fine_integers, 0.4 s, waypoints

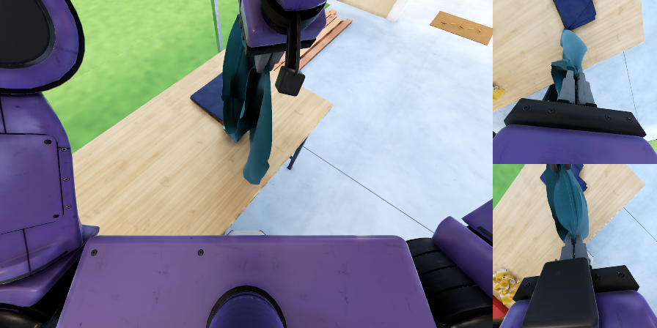R 423 -33 515, 47 11 -87, 22 -97 0, 7. L 553 -4 532, 12 3 -99, 22 -98 0, 9. Base. Head 0 64. Camera 113 0 733, 44 0 -90, 0 -100 0
42329,-3293,51513,-29656,-3322,-7695,727,55346,-362,53225,-31037,-3452,-1885,873,0,0,0,-5,11199

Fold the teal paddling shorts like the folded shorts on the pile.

42243,-3305,51600,-29663,-3309,-7710,465,55262,-344,53322,-31046,-3466,-1914,534,-5,1,-2491,-2,11182
